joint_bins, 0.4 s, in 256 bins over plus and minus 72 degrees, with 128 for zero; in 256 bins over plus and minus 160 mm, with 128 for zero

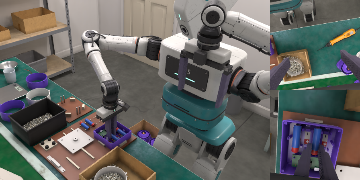R joints 98 56 -117 126 -98 72 -20, 351 -229 46, 0 -1 -100, 100 1 0, 17. L joints 148 38 -101 99 -41 108 -115, 322 168 448, 0 0 -100, 0 100 0, 128. Torso joints 322. Base. Camera 997 519 928, -61 -57 -54, -69 72 3

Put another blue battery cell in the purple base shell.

128 128 128 128 128 128 128 87 128 128 128 128 128 128 128 255 128 128 128 128
